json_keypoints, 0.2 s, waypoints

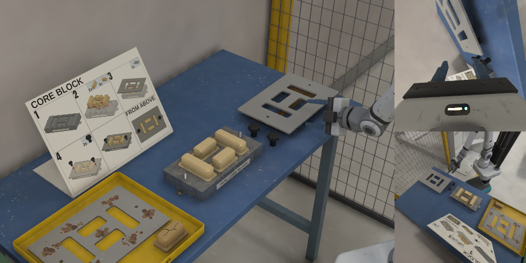R 569 83 118, 84 43 -33, -45 20 -87, 60. Base. Camera -713 848 1124, 77 -24 -59, -30 -95 -1
{"arm": {"points": [467.8, 31.6, 158.2, 586.6, 74.6, 153.1, 550.7, 91.0, 83.3]}, "base": [0.0, 0.0, 0.000]}

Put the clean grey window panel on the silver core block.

{"arm": {"points": [496.1, -7.5, 133.1, 614.6, 35.0, 145.5, 594.1, 38.9, 68.1]}, "base": [-0.2, 0.0, 0.000]}
